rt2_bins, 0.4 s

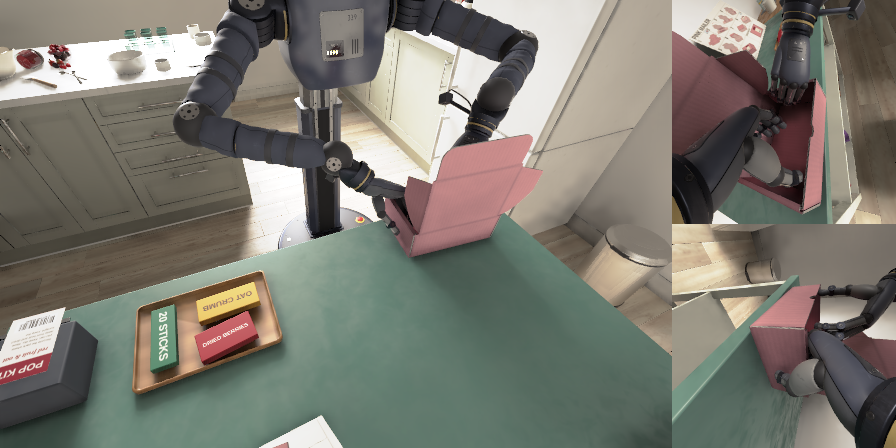R 578 -42 894, 67 6 -74, -10 100 0, 3, tips 16 41 122, 20 60 124, 4 58 125, -12 57 121, -27 57 109. L 540 103 946, 0 0 -100, -50 87 0, 73, tips 15 -3 124, 21 -91 125, 4 -90 125, -13 -92 121, -28 -91 109. Base. Camera 1011 -368 1419, -67 26 -70, 36 93 0

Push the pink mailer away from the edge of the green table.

0 147 117 128 127 128 145 254 127 127 129 128 127 127 128 128 128 128 128 128 128 127 128 130 139 155 137 107 114 73 128 127 128 128 129 128 128 129 128 128 129 128 128 131 130 128 128 128
